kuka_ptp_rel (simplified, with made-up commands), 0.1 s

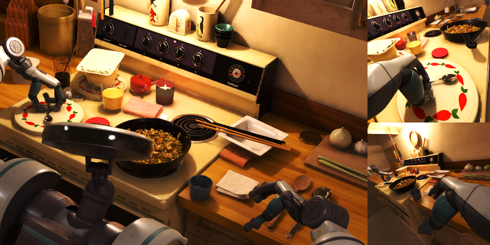R joints 117 99 -69 133 -49 44 -163, 502 -261 122, -16 69 -70, 94 33 11, 98, tips 21 -1 153, 30 117 155, 6 117 155. L joints 120 83 -77 76 126 -83 -41, 652 629 16, -22 -25 -94, -77 64 1, 0, tips 25 -46 132, 27 -72 135, 9 -54 88. Torso joints 277. Camera -703 -735 1173, 73 43 -53, 54 -84 7

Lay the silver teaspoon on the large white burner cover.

R: PTP_REL {A1 0.00, A2 -0.01, A3 0.02, A4 0.02, A5 -0.04, A6 -0.01, A7 0.05}
R: GRIP(98.0)
L: GRIP(13.9)
L: SET_thumb({thumb_x -0.9, thumb_y 3.8, thumb_z -0.2})
L: SET_index({index_x -1.1, index_y -2.3, index_z -1.0})
L: SET_middle({middle_x 0.0, middle_y 0.0, middle_z 1.0})
